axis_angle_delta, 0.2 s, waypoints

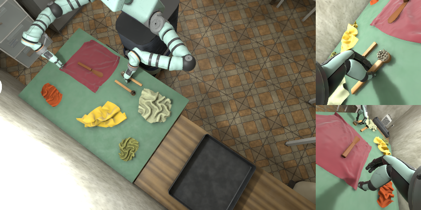R 690 -163 76, 0 0 -100, 14 99 0, 40, tips 13 13 104, 18 65 105, 4 66 105. L 504 231 13, -9 0 -100, -100 3 9, 11, tips 13 -27 104, 17 -51 105, 3 -50 105. Base. Camera 797 667 1245, -20 -15 -97, -57 82 -1

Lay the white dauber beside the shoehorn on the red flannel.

right position: 0.0 -0.1 0.0; rotation: 0.37 -0.23 0.90 0.8; gripper: 4.0; thumb: 0.0 -0.1 0.0; index: 0.0 0.0 0.0; middle: 0.0 0.0 0.0
left position: 1.1 -1.6 3.0; gripper: 0.0; thumb: 0.2 -2.0 -0.8; index: 0.0 1.1 -0.5; middle: 0.1 0.8 -0.3
